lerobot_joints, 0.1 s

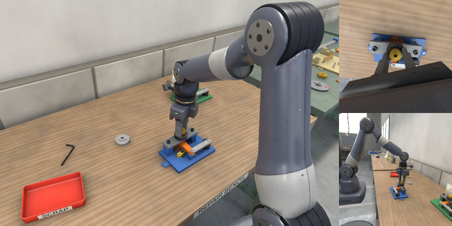R joints 10 31 90 0 59 145, 487 -76 95, 0 0 -100, 42 -91 0, 35. Torso joints 484. Base. Camera 14 365 641, 63 -51 -59, -60 -80 5
{"j1.pos": 10.2, "j2.pos": 30.8, "j3.pos": 90.2, "j4.pos": 0.1, "j5.pos": 59.1, "j6.pos": 145.1, "grip.pos": 32, "t1.pos": 484.2, "forward.pos": 0.0, "left.pos": 0.0, "turn_left.pos": 0.0}

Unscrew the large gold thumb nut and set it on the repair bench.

{"j1.pos": 10.1, "j2.pos": 30.7, "j3.pos": 90.2, "j4.pos": 0.0, "j5.pos": 59.2, "j6.pos": 159.3, "grip.pos": 0, "t1.pos": 484.2, "forward.pos": 0.0, "left.pos": -0.1, "turn_left.pos": 0.0}
